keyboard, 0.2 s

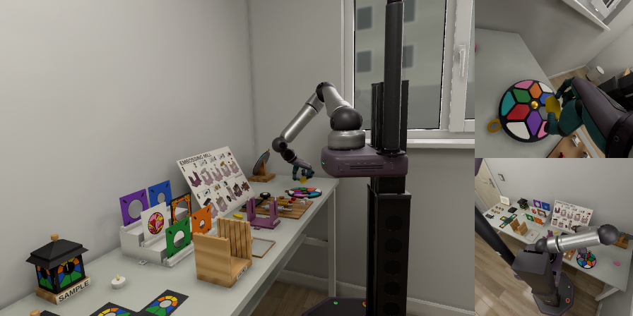R 312 405 1489, 4 99 11, 100 -5 8, 20, tips 17 23 107, 17 70 108, 6 45 63, -10 43 55, -22 42 51. Base. Camera 485, -1 18 98, 100 6 0

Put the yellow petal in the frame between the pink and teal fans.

> d5 f18 s4 k2 q8 l1 x15
